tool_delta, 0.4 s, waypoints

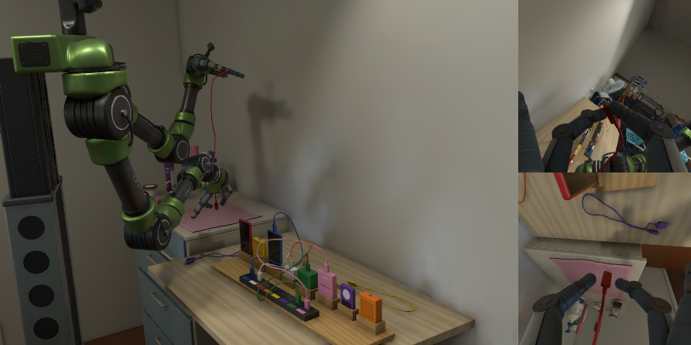R -175 548 1896, -7 85 52, -83 24 -50, 66, tips 0 -21 145, 12 103 128, -12 22 146. L -124 84 1954, 71 16 -69, -59 -39 -70, 51, tips 0 15 143, 12 -104 128, -12 -2 142. Base. Camera 748, -1 23 97, 100 5 0

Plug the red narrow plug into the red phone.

R500500500500500500482t500508501i500500500m500477491 L500500500500500500485t500491496i500500500m500513493
